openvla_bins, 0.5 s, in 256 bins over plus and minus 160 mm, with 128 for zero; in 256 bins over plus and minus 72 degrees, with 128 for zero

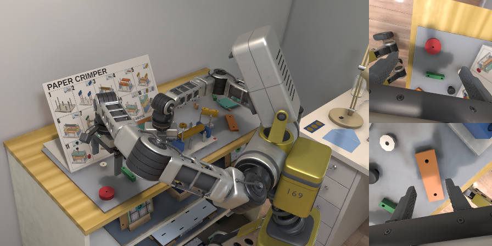R -92 108 1517, -11 82 56, 99 2 16, 53. L -240 116 1294, -11 82 56, -67 -48 57, 110. Base. Camera 1016, 10 -82 -56

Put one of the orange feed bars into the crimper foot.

126 151 145 128 127 127 123 128 128 128 128 128 128 255 128 128 128
